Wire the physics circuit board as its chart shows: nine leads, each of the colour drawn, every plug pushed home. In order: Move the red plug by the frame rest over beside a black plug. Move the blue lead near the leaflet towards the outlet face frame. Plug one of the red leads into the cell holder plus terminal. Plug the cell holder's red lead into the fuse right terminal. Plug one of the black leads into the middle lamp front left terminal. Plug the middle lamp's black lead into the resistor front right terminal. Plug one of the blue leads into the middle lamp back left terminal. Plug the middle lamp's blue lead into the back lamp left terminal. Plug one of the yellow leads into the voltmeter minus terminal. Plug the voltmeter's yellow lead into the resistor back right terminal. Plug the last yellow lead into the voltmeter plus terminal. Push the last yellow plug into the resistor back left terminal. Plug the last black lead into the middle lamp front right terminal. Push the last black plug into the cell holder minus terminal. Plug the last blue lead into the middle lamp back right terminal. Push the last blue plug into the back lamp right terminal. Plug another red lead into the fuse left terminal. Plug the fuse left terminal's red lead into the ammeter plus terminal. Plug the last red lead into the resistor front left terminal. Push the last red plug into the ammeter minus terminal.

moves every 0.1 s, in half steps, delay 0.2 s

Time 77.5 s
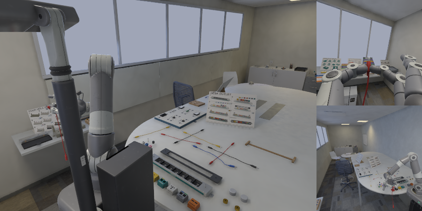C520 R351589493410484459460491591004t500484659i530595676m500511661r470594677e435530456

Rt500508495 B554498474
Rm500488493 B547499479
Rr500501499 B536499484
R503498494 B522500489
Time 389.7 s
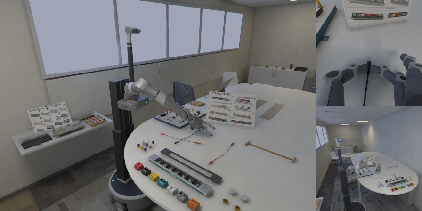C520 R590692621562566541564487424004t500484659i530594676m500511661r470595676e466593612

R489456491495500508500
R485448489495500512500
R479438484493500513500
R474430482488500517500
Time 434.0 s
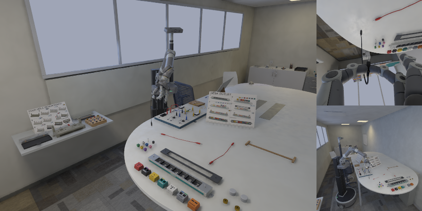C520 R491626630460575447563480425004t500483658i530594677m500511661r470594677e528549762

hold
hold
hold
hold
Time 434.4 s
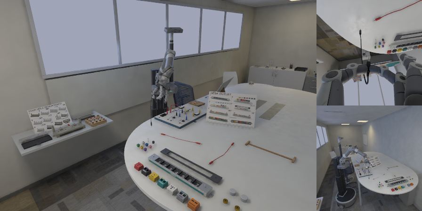C520 R491626630460575447563480425004t500483658i530594676m500511661r470594677e528549762

hold
hold
hold
hold
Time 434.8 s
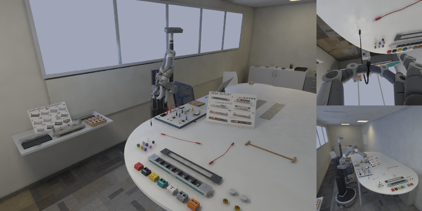C520 R491626630460575447563480425004t500483658i530594676m500511661r470594677e528549762

hold
hold
hold
hold
hold
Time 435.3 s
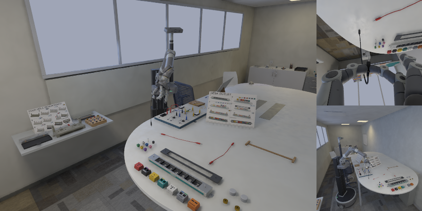C520 R491626630460575447563480425004t500483658i530594676m500511661r470594677e528549762

hold
R498504498
R496512496
R495520493
R496528496
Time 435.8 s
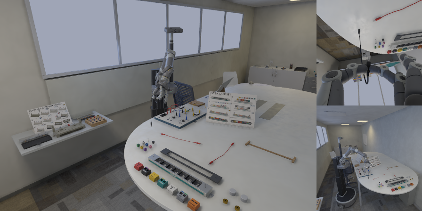C520 R491626630460575447563480425004t500483658i530594676m500511661r470594677e528550762

R500534502502500500500
R505538509
R511544515502500498500
R516548524
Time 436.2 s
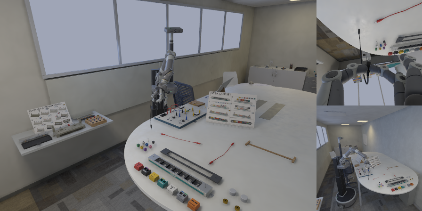C520 R490633629460576448563481424004t500483658i530594676m500511661r470594677e528552759

R519554534502500500500
R524558542504500500500
R532560551
R535562559504500500500
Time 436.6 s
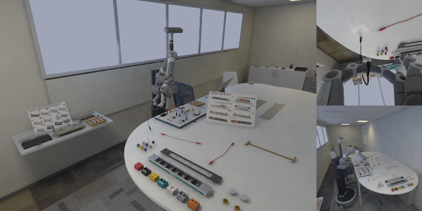C520 R494645636461577449563482424004t500483658i530594676m500511661r470594677e532552760

R542562570
R547560577502500498500
R548558575502500498500t500508496m500486491r500501499
R544556570504500500500t500507496m500487492
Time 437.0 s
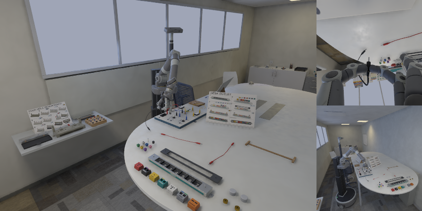C520 R503659650461578451563483424004t500483658i530594676m500511661r470594677e540551765

R539552562
R533548553
R528542545502500500500
R525538536
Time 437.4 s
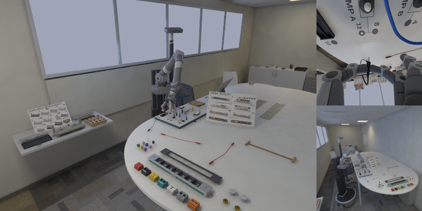C520 R512671665461579452563484424004t500483659i530594676m500511661r470595676e551552772

R518532528t500508495
R514528521t500509495m500486492
R511520513t500508495m500487492
R505512507
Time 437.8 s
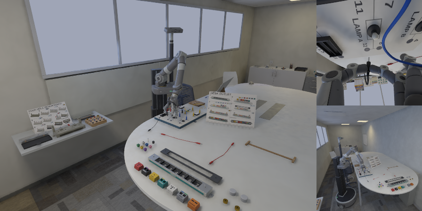C520 R517679672461579452563485424004t500483658i530594676m500511661r470595676e558556775

R502506502
hold
hold
hold
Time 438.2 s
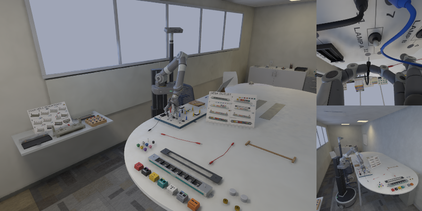C520 R518681673461579452563485424004t500483658i530594676m500511661r470595676e561558775

hold
hold
hold
R498498500
R496498500
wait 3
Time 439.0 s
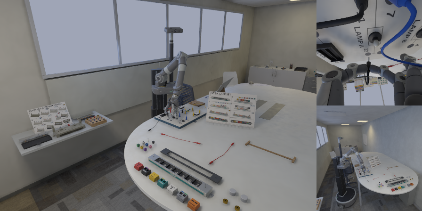C520 R518681673461579452563485424004t500483658i530594676m500511661r470595676e560557775

R498510500
R494518499
R496516498
R498510498
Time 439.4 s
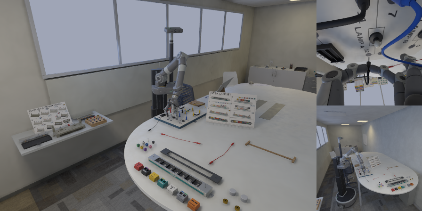C520 R517682673461579452563485424004t500483658i530594676m500511661r470595676e561558775

R496504498
R496502498
R498504500
R500506502
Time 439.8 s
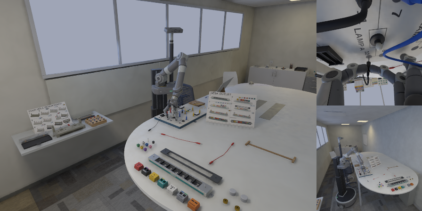C520 R517684673461579452563485424004t500483658i530594676m500511661r470595676e561560773

hold
hold
hold
R498500500
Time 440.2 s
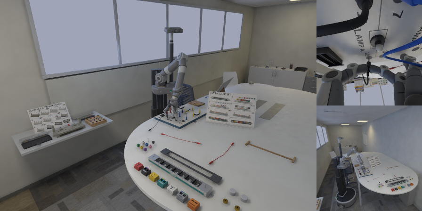C520 R517685673461579452563485424004t500483658i530594676m500511661r470595676e562560773

Rt500509495m500486492
Rt500508495m500487492
hold
hold
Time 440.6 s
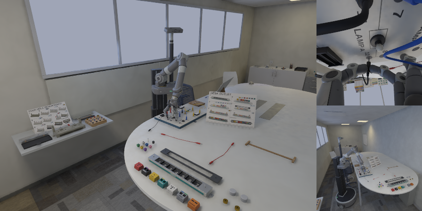C520 R517685673461579452563485424004t500483659i530594676m500511661r470595676e562560773

R504500500
R506502499
R508502499
R510502499t500510495m500484491
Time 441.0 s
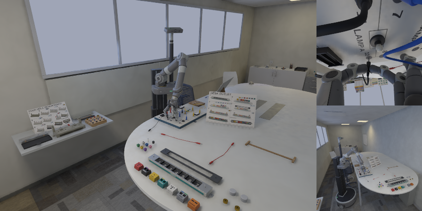C520 R517685673461579452563485424004t500483658i530594676m500511661r470595676e562560773

R510502499t500511494i500501500m500482489
Rt500513493m500480487
Rt500514492m500478485
Rt500516490m500476483
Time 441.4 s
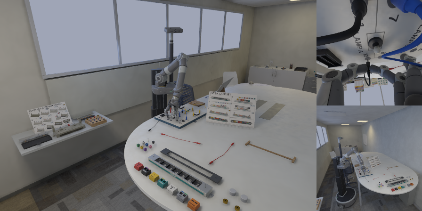C520 R518685673461579452563485424004t500483658i530595676m500511661r470595676e562561773

Rm500474482
hold
Rt500517490
hold
hold
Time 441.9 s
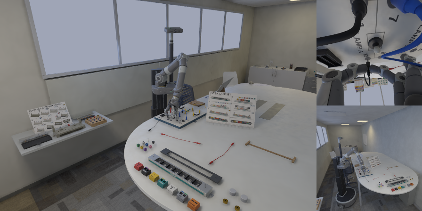C520 R518685673461579452563485424004t500483659i530595676m500510662r470595676e563561773

hold
R504504496
R504506496
R502508496
R502512496
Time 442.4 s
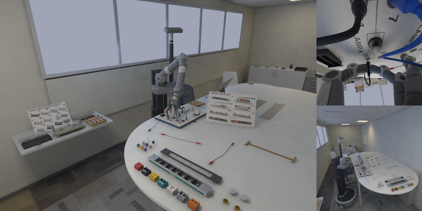C520 R518685673461579452563485424004t500484659i530595676m500510662r470595676e563561773

R504512496
R504510496
hold
R502508496
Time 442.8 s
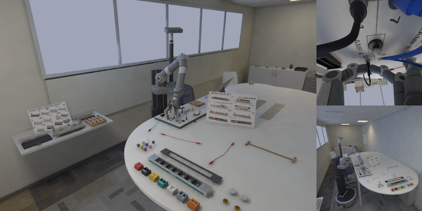C520 R518687673461579453563485424004t500484659i530595676m500511662r470595676e563562773

hold
hold
hold
hold
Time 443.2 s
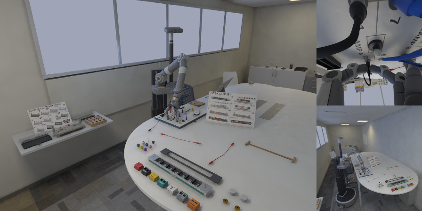C520 R519687673461579452563485424004t500484659i530595676m500511662r470595676e563562772

Rt500515491i500502499m500476483r500503499
R502504496500500496500t500507495i500514492m500488491r500514493
R502498496509504487500t500498499i500522487m500503497r500522487e452472480
R500494496518508476500t500495500m500508498r500521487e409452466
R498488496523510470500t500495500i500516489m500510499r500516489e389450462
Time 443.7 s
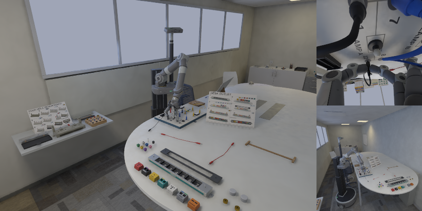C520 R519687673462580454562485423004t500484658i530601673m500511662r470602673e562562772

R496482498525510468500t500496500i500511491r500511491e389462464
R494482495527510464500m500503501e401476465
R495486493529512462500e415494460
R495492491532514457500m500499500r500504496e420510453
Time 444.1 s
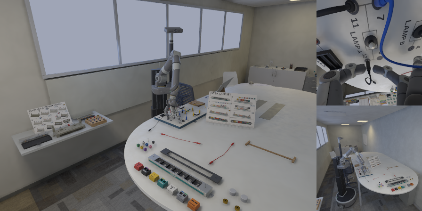C520 R519685673476592468554486417016t500479658i530620661m500519660r470621660e542553765

R495498491527512462500t500506500m500495500r500503497
R497500494514506479500m500495500
Rt500505500m500495500
Rt500499500m500495500
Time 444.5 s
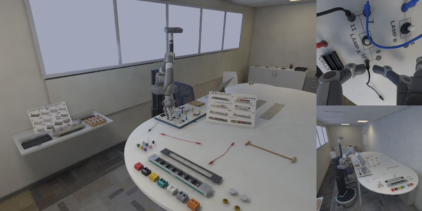C520 R518684671502600491542491410014t500480658i530624657m500517660r470622660e527554756

Rm500495500
Rm500495500
R498500500m500495500
Rt500503499i500499501m500497498r500503497
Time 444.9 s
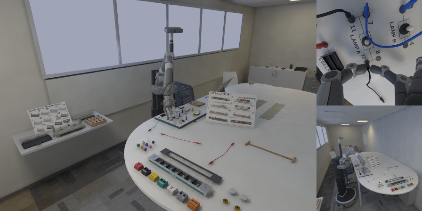C520 R518684671503600492542491409007t500481658i530624657m500512660r470621660e525555755

Rt500503500i500501500m500497500
R500500500t500503499m500497498
Rt500506497i500495504m500491495r500501499
Rt500510495i500492507m500485491r500497502
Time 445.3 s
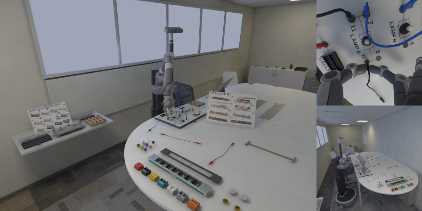C520 R518684671503600492542491409004t500482658i530625657m500509661r470621661e525555755

Rt500510494i500490508m500483490r500493505
R500502500i500493505r500493505
R500504500t500511494i500494504r500496503
R500508500i500497502r500499501
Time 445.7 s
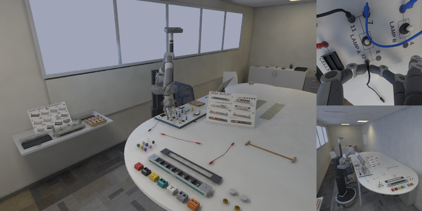C520 R518684671503600492542492409004t500482658i530616665m500509661r470614666e525554755

R500512500
R500514500
R500518500
R502520500
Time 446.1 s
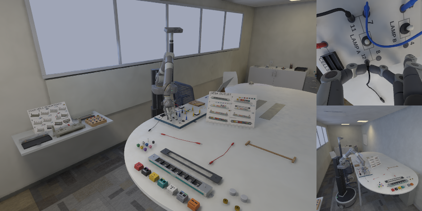C520 R518684671503600492542491409004t500482658i530605672m500509661r470608670e525555755

R502522500
R500520500
R498518500
R500518500
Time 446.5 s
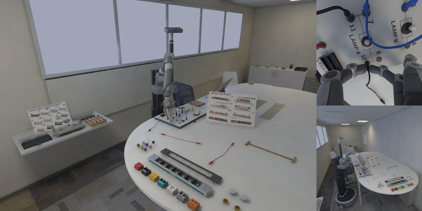C520 R518686671503600492542491409004t500482658i530605672m500509661r470609670e525556754

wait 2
R500510500t500506497i500502499m500490495
R500504500t500501500i500501500m500499500
R502502502t500499500m500501500
R508498505t500497500m500503500
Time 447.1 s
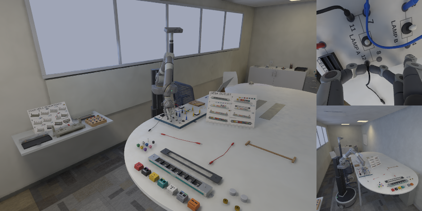C520 R518686671503600492542491409004t500482658i530605672m500509660r470609670e525556754

R523490510t500495500m500504500
R533482515t500492500i500505497m500510500r500504497
R531472515t500496500i500508495m500509500r500508494
R519464508t500499500i500514490r500510492
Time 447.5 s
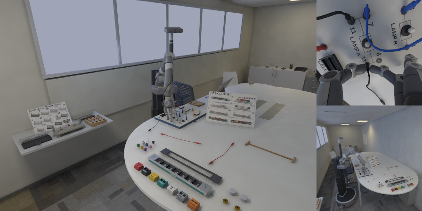C520 R521685673503600492542491409008t500480658i530605672m500511660r470609670e526554755

R504456498i500509493r500508494
R491450489500502500500t500502500
R482434480500512502500i500505496r500505496
R478422478499524506500i500506495r500505496
